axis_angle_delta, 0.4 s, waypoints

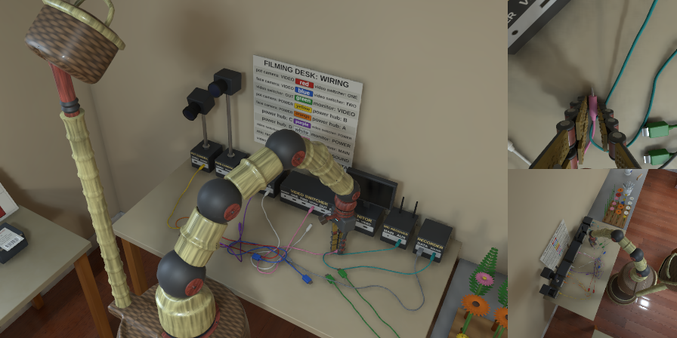R 634 -216 883, -2 1 -100, -60 -80 0, 15. Base. Camera -595 -626 2271, 66 41 -63, 52 -85 -1

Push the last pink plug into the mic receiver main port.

position: -0.2 0.1 -0.1; rotation: 0.60 0.61 0.52 0.2; gripper: 0.0
base: 0.0 0.0 0.0
